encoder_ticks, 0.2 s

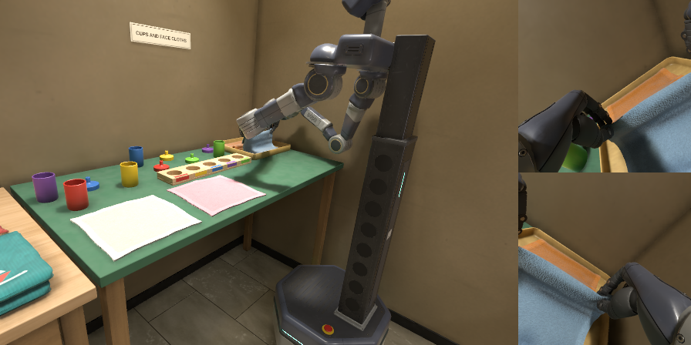R joints 17 25 -12 92 11 -61 -3, 617 -233 104, 31 4 -95, 95 0 31, 8, tips 12 37 125, 22 51 126, 4 69 125, -13 53 121, -28 55 109. L joints 9 58 -77 78 5 -70 72, 617 -32 105, 31 -4 -95, -95 0 -31, 4, tips 15 -35 125, 21 -54 126, 4 -55 126, -13 -47 122, -27 -49 109. Torso joints 577. Base. Camera -379 1089 417, 59 -74 -33, -77 -64 7
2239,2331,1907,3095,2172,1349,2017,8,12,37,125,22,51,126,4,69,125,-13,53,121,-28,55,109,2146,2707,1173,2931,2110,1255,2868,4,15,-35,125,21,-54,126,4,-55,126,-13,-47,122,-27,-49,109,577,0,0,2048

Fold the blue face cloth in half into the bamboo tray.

2237,2336,1907,3077,2173,1362,2015,0,15,43,124,21,47,124,4,68,125,-13,53,121,-28,55,109,2142,2707,1176,2912,2110,1270,2867,1,15,-38,124,21,-52,125,4,-54,125,-13,-47,122,-27,-49,109,577,0,0,2048
